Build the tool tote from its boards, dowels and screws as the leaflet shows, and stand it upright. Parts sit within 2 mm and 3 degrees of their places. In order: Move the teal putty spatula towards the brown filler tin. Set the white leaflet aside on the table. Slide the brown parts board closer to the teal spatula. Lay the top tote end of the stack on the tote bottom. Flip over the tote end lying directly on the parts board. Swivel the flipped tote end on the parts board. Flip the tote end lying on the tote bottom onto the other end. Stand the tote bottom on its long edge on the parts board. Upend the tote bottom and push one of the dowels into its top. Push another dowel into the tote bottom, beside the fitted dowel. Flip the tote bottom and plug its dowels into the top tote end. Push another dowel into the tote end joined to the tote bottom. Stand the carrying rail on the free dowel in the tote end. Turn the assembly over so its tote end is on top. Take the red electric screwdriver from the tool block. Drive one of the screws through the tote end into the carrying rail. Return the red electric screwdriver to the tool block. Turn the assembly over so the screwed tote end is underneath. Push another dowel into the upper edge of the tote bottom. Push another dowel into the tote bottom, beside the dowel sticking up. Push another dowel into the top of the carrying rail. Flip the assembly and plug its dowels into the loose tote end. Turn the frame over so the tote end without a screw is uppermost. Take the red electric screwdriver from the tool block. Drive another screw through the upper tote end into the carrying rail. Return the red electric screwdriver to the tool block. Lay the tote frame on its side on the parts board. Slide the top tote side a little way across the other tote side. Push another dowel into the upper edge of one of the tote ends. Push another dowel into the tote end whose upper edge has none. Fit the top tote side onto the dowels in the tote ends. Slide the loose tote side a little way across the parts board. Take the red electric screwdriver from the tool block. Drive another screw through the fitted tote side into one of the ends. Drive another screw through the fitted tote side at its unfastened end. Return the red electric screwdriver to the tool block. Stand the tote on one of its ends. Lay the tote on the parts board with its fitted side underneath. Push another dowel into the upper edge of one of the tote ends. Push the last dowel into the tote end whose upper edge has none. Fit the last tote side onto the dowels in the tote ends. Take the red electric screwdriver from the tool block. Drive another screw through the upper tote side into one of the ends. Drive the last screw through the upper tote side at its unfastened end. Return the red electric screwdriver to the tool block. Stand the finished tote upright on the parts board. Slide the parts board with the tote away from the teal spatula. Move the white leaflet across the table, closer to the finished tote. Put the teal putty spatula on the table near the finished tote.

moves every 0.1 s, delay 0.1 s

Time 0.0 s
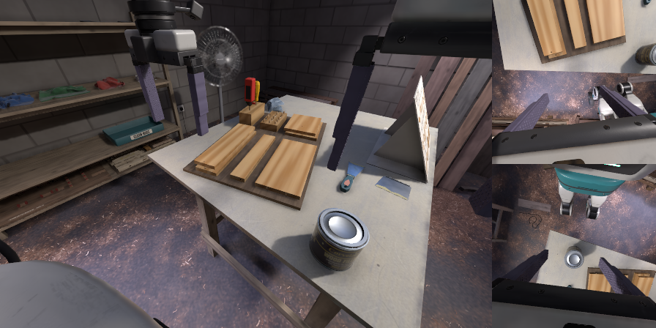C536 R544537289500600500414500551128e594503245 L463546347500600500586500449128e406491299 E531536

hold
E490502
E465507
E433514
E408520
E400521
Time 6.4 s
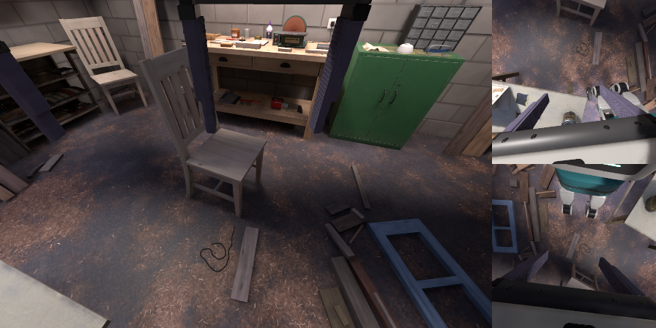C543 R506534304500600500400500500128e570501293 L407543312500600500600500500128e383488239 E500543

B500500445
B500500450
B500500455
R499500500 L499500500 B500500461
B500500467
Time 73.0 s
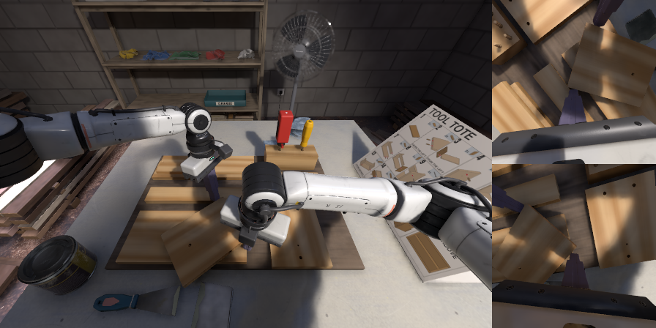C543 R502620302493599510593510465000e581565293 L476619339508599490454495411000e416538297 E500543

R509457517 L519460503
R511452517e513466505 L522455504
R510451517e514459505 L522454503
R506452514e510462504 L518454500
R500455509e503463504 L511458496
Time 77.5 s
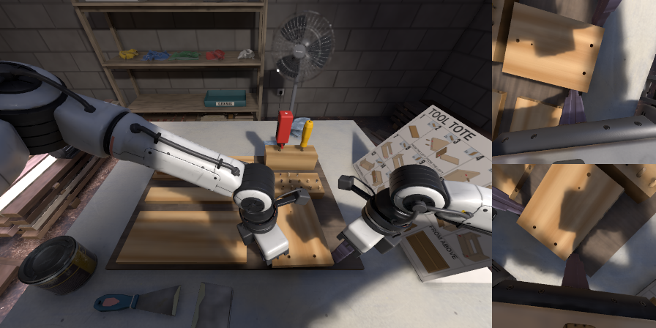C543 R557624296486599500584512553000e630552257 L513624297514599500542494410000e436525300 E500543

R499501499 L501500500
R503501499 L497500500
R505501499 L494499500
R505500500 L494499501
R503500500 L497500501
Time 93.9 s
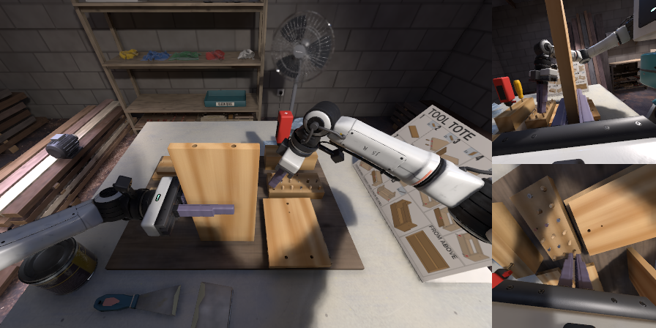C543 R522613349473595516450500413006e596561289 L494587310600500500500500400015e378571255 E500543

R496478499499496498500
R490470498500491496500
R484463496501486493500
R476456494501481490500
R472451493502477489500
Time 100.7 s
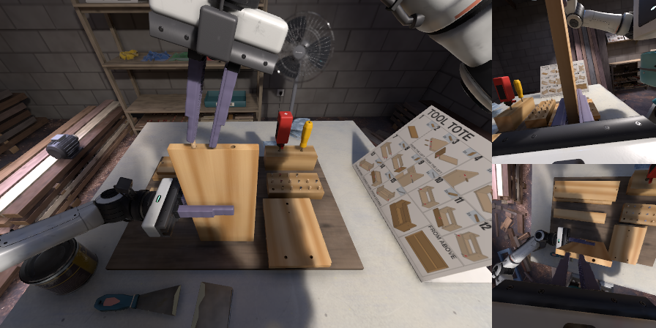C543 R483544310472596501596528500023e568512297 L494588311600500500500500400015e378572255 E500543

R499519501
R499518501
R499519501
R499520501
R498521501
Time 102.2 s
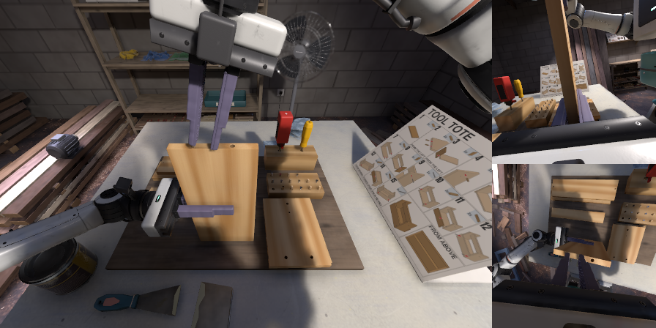C543 R484545310474596500596526500022e568512297 L494588311600500500500500400015e378572255 E500543

hold
R498508500
R498510500
R498514501
R499517501
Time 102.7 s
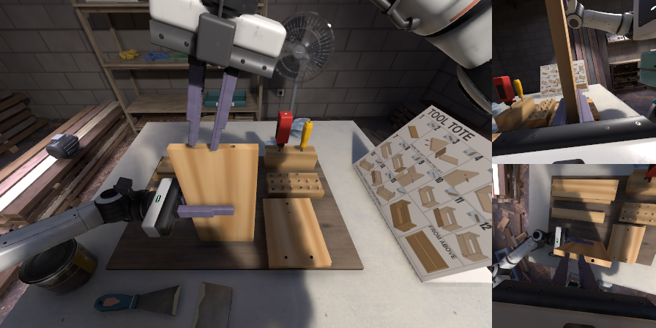C543 R483545310474596500596526500022e568512297 L494588311600500500500500400015e378572255 E500543

R498519501
R498521501
R498522502
R498524502
R499525502
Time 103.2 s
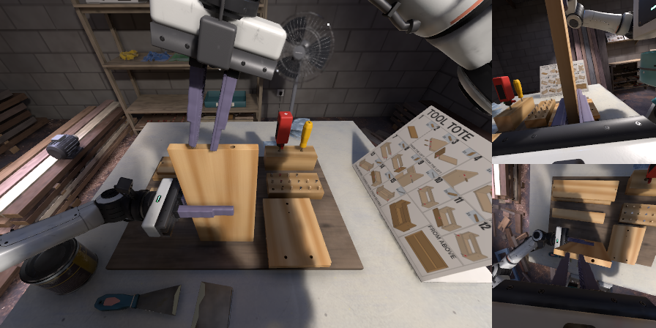C542 R483545310473596501596527500021e568512298 L494589311600500500500500400015e379572256 E500543

hold
R499522502
R498517502
R498512502
R498506501
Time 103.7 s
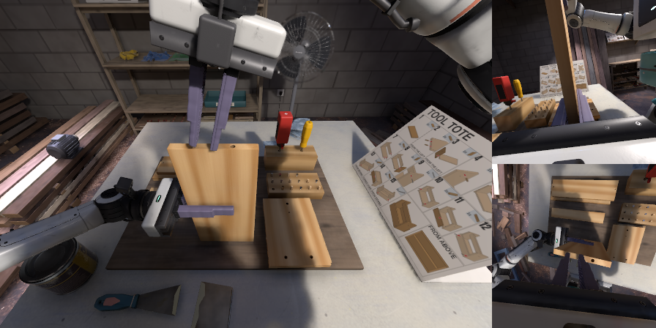C543 R484545310474597501597526500022e568512297 L494588311600500500500500400015e379572256 E500543

R498505501
hold
hold
R499507501
R499510501
R499514501
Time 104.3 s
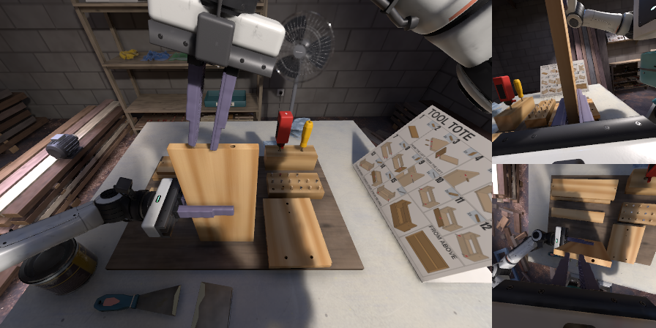C543 R483545310474597500597526500022e568512297 L494589310600500500500500400015e378572255 E500543

R499518501
R499520501
R499522502
R499523502
R499525502
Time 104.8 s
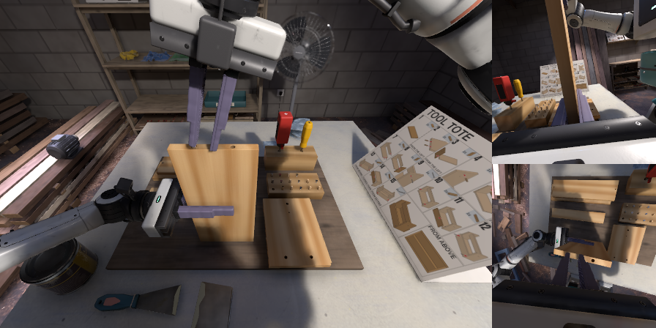C542 R483545310473596501596527500021e568512298 L494589311600500500500500400015e379572256 E500543

R499526502
R499528502
hold
hold
R499523502
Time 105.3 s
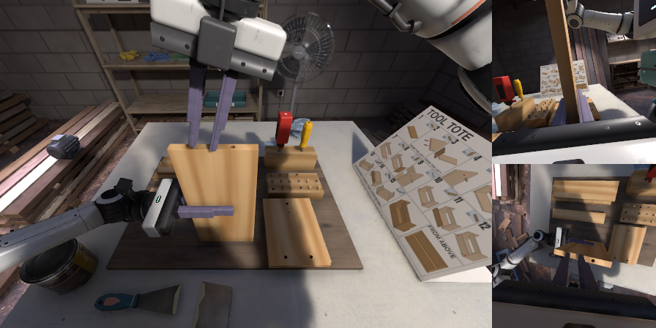C542 R483545310473596502596527500021e569512298 L493589311600500500500500400015e379572256 E500543

R499517502
R499511502
R499506502
R499505501
hold
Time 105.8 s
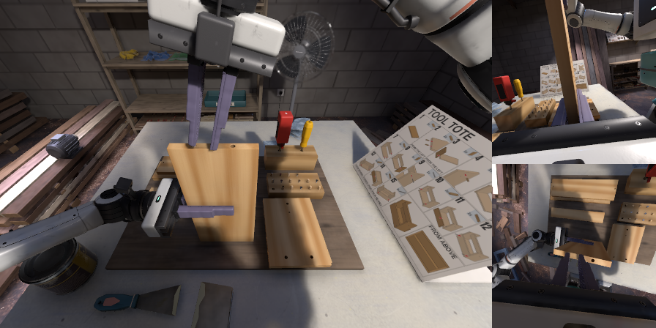C543 R484545310474597500597526500022e568511297 L494588310600500500500500400015e378572255 E500543

hold
R499503501
R499501501
R499496501
R499490501
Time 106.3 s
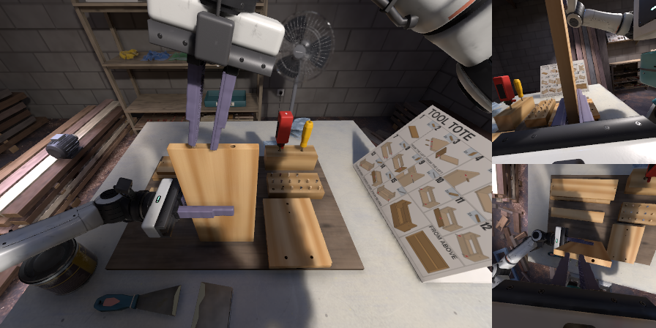C543 R483545310475597500597525500022e568511297 L494589310600500500500500400015e378572255 E500543

R501485501500501500500
R505484503500503500500
R513489508499508499500e507490495
R521496514498514499496e516489493
R530503520498520498500
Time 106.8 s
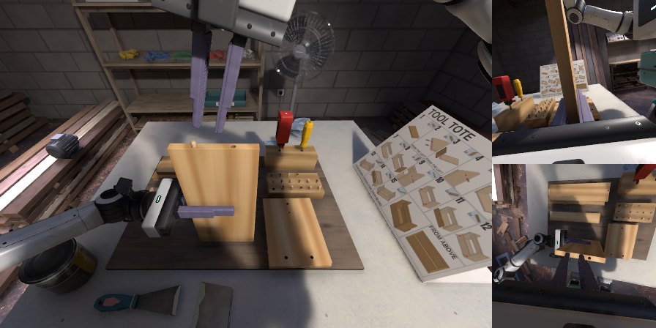C543 R487538312476597501597524491022e568507295 L494588310600500500500500400015e379572255 E500543

R537509525498525498500
R540512527497527498500
R542513527497528497500
R542514527497528497500
R542514527497528497500
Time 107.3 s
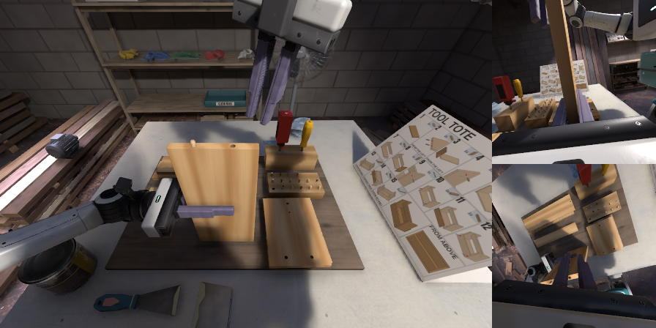C543 R508543326482598507581519445018e581507292 L494588310600500500500500400015e378572255 E500543

R539517526497528498500
R535521524497528499500
R529527521496527500500
R522534518496527502500
R515542514497526504500
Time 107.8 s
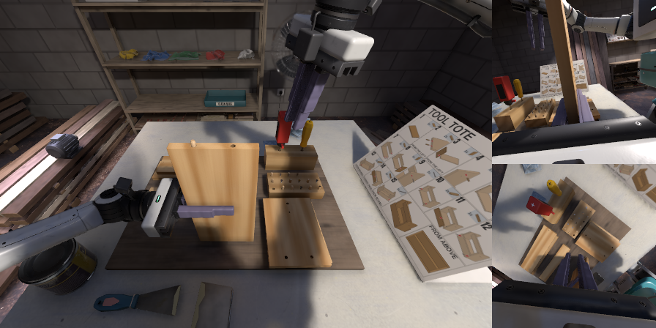C543 R527555339487599508541513410018e591512291 L494588310600500500500500400015e378572255 E500543

R509549511497526505500
R503555509497526506500
R500558508497526507500
R499559508497526508500
R499558508497526508500
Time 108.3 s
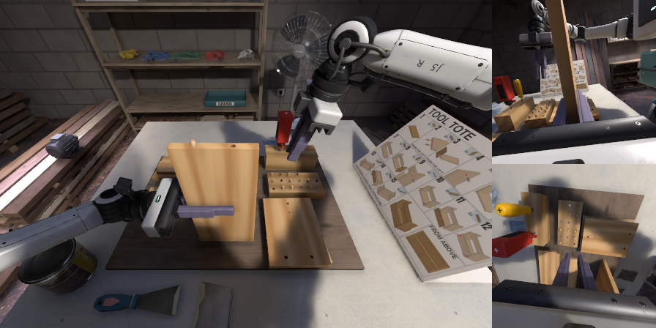C543 R530584345480598510491508401018e600525290 L494588310600500500500500400015e378572255 E500543

R499556508498524507500
R499551507498522507500e506521497
R499538505498517506500
R500523503499511503500
R500511501500505501500
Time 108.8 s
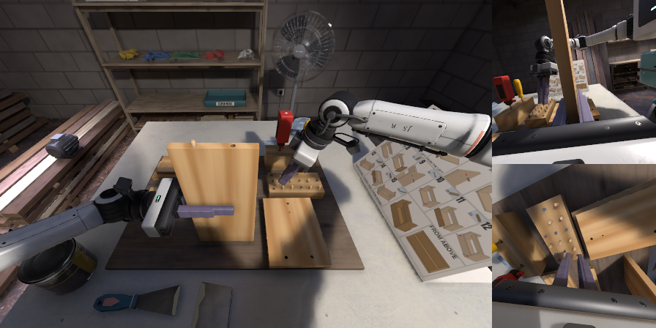C543 R530610348473595514452500412018e603538289 L494588310600500500500500400015e378572255 E500543

hold
hold
hold
hold
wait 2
R500503501
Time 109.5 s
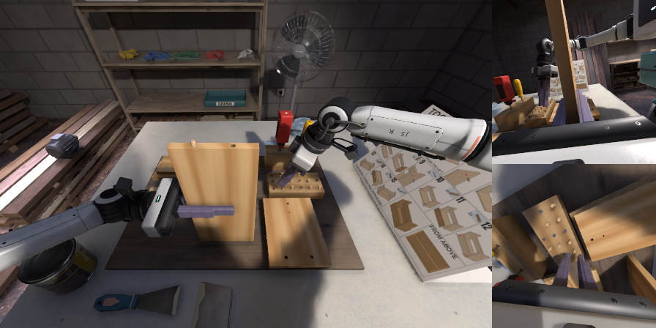C543 R530612349473595515450500413018e604540289 L494588310600500500500500400015e378572255 E500543

R500507501
R500512501
R500514501
R500513500
R500510500
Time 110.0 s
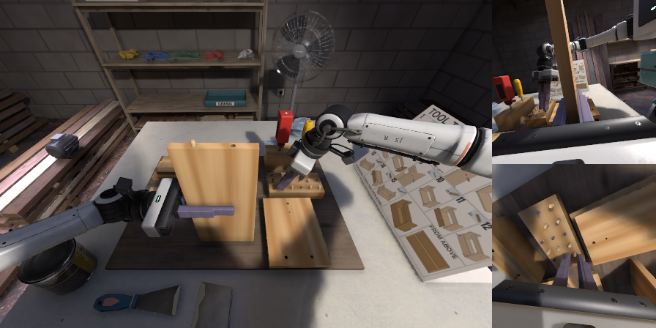C543 R530617349473595515450500413018e603542289 L494588310600500500500500400015e378572255 E500543

R500505500
hold
hold
R500500500500500500482
hold
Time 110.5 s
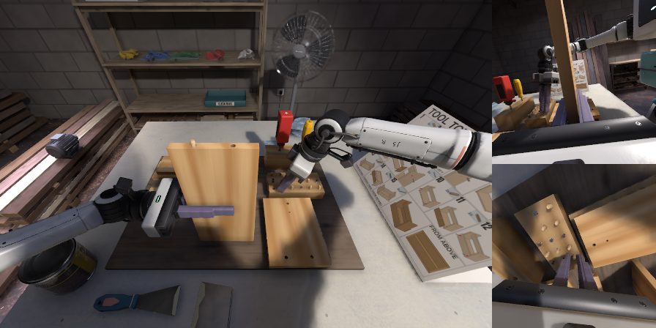C543 R530619349473595515450500413018e603543289 L494588310600500500500500400015e378572255 E500543

hold
hold
hold
hold
hold
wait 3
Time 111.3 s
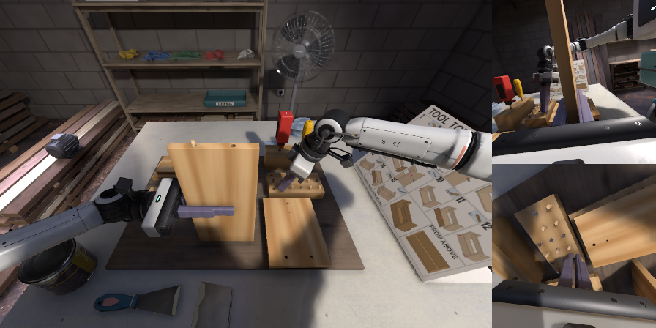C543 R530619349473595515450500413006e603543289 L494588310600500500500500400015e378572255 E500543

hold
R500497500
R500493500
R500489501
R500488500
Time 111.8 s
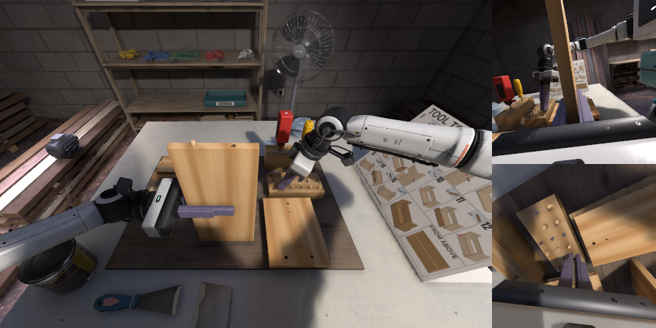C543 R530616349473595515450500413006e603542289 L494588310600500500500500400015e378572255 E500543

R500492500
R500497500
hold
hold
R500497500
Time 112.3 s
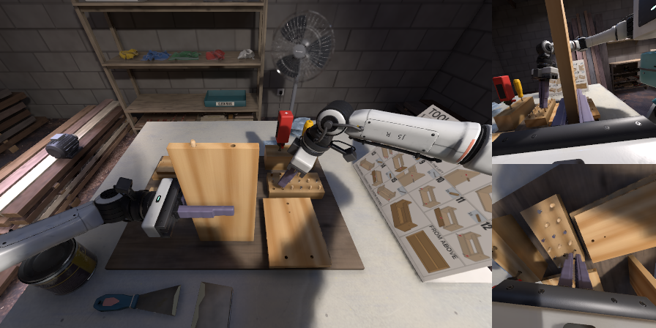C543 R530614349473595515450500413006e603541289 L494588310600500500500500400015e378572255 E500543

R500493500
R500485499
R500479499501499499500e501486500
R498476498502498497500e496462501
R497474496502498495500e489443501
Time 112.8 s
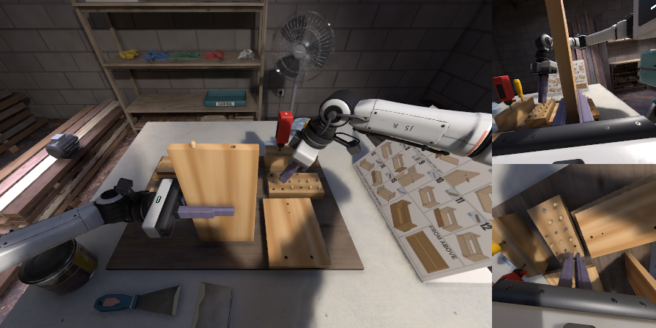C543 R529607348474595516451502413006e604538289 L494589310600500500500500400015e378572255 E500543

R497471496503498494500e486442497
R496462495504496493500e480438493
R495453493506495490500e475437488
R493445492507494488500e476447486
R492444491507493487500e479460486
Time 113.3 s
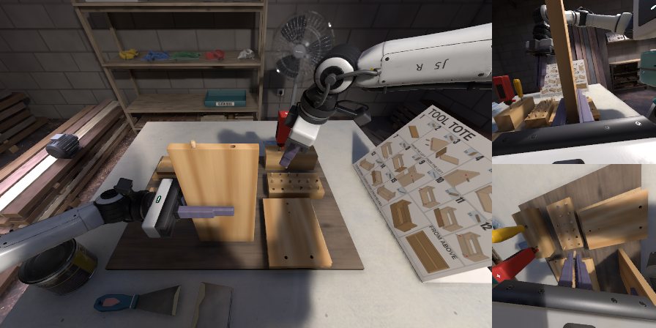C543 R527585345487596524459517410006e595505286 L494589310600500500500500400015e379572255 E500543

R489446488505490489500e483470487
R486450485503488492500e485474486
R482454482500486496500e489479487
R478459478497483499500e493487492
R475465475493480502500
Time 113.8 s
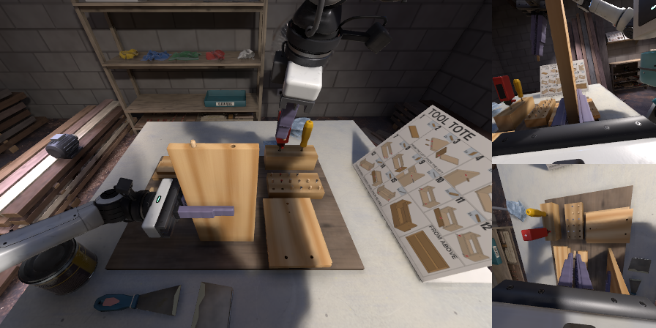C543 R519557337495596529483527405006e586488278 L494589310600500500500500400015e379572255 E500543

R473470471491477504500
R471472468489476506500
R470472467488475506500
R471474468488476506500
R473477470489478506500
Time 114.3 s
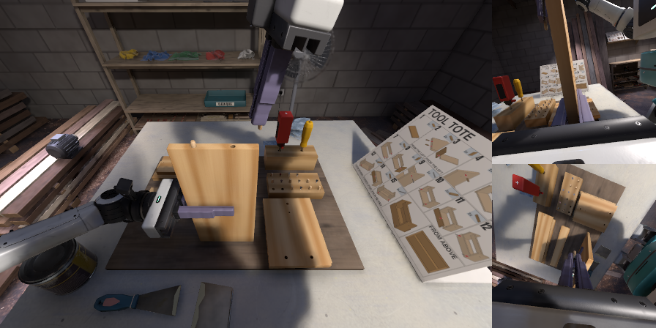C543 R504540320479598504526510404006e583487279 L494589310600500500500500400015e379572255 E500543

R478484475491482505500
R484494481493486504500
R491505489495492503500
R497513496498497501500
R499514499
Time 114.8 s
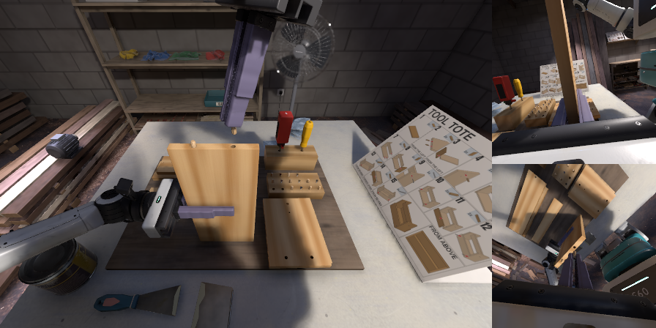C543 R495536309473595484550500413006e576491284 L494589310600500500500500400015e379572255 E500543

R500510501500500500500
R500505501
hold
hold
hold
hold
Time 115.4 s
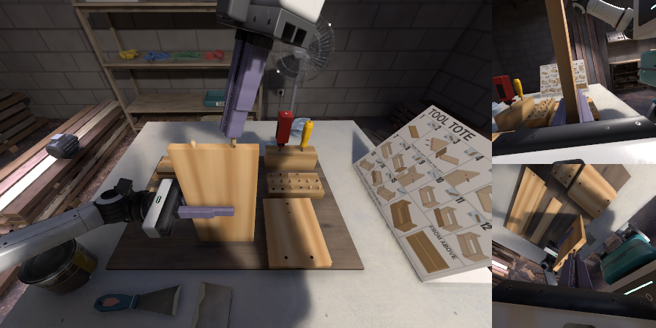C543 R494540309473595484550500413006e577492285 L494589310600500500500500400015e379572255 E500543

hold
hold
R500501500
R500502500
R500503501
R499505501
